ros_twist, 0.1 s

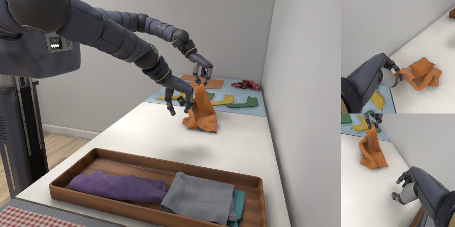R 545 21 128, 4 11 -99, 81 58 10, 17, tips 15 25 124, 15 70 125, 6 43 74, -10 40 66, -21 39 59. L 571 302 155, 7 -11 -99, -99 12 -8, 0, tips 17 -39 123, 17 -54 124, 6 -45 62, -10 -43 56, -22 -42 51. Base. Camera 725 -741 401, -25 91 -34, 96 28 4

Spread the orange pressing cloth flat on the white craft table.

right_twist: {linear: {x: -0.002, y: 0.021, z: -0.036}, angular: {x: -0.05, y: 0.05, z: 0.12}}
right_gripper: {position: 0.017}
right_thumb: {thumb_x: 0.000, thumb_y: 0.000, thumb_z: 0.000}
right_index: {index_x: -0.005, index_y: 0.017, index_z: 0.005}
right_middle: {middle_x: 0.000, middle_y: 0.000, middle_z: 0.000}
right_ring: {ring_x: 0.000, ring_y: 0.000, ring_z: 0.000}
right_little: {little_x: 0.000, little_y: 0.000, little_z: 0.000}
left_twist: {linear: {x: 0.001, y: 0.056, z: -0.077}, angular: {x: -0.03, y: 0.05, z: -0.04}}
left_gripper: {position: 0.000}
left_thumb: {thumb_x: 0.000, thumb_y: 0.000, thumb_z: 0.000}
left_index: {index_x: 0.000, index_y: 0.000, index_z: 0.000}
left_middle: {middle_x: 0.000, middle_y: 0.000, middle_z: 0.000}
left_ring: {ring_x: 0.000, ring_y: 0.000, ring_z: 0.000}
left_little: {little_x: 0.000, little_y: 0.000, little_z: 0.000}
cmd_vel: {linear: {x: 0.000, y: 0.000}, angular: {z: 0.00}}
